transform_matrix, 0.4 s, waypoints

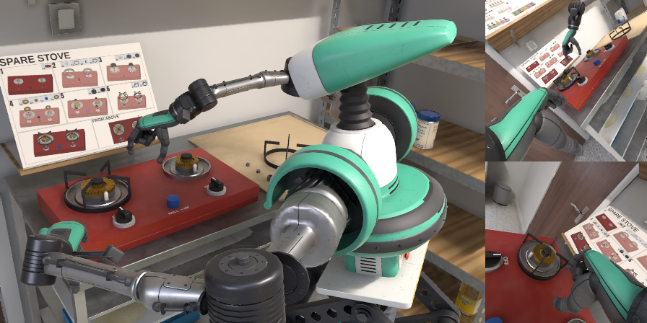R 595 5 165, 19 9 -98, 92 32 21, 41, tips 15 9 125, 15 86 126, 6 43 74, -10 41 66, -21 39 59. L 479 382 121, 23 -32 -92, -52 76 -39, 90, tips 15 6 125, 21 -99 126, 4 -99 125, -12 -100 122, -28 -99 104. Base. Camera -115 938 729, 38 -81 -44, -89 -44 5
right matrix: -0.332 0.923 0.194 0.595 0.943 0.321 0.086 0.005 0.017 0.211 -0.977 0.165; gripper: 0.041; thumb: 0.015 0.009 0.125; index: 0.015 0.086 0.126; middle: 0.006 0.043 0.074; ring: -0.010 0.041 0.066; little: -0.021 0.039 0.059
left matrix: -0.822 -0.521 0.230 0.479 -0.570 0.757 -0.320 0.382 -0.007 -0.394 -0.919 0.121; gripper: 0.090; thumb: 0.015 0.006 0.125; index: 0.021 -0.099 0.126; middle: 0.004 -0.099 0.125; ring: -0.012 -0.100 0.122; little: -0.028 -0.099 0.104
base: 0.000 0.000 0.000

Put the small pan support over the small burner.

right matrix: -0.329 0.943 0.054 0.545 0.944 0.327 0.035 -0.131 0.015 0.063 -0.998 0.158; gripper: 0.042; thumb: 0.015 0.008 0.124; middle: 0.006 0.043 0.073; ring: -0.010 0.040 0.066; little: -0.021 0.039 0.060
left matrix: -0.822 -0.522 0.229 0.479 -0.570 0.757 -0.319 0.382 -0.007 -0.393 -0.920 0.120; index: 0.021 -0.100 0.126; little: -0.028 -0.100 0.105
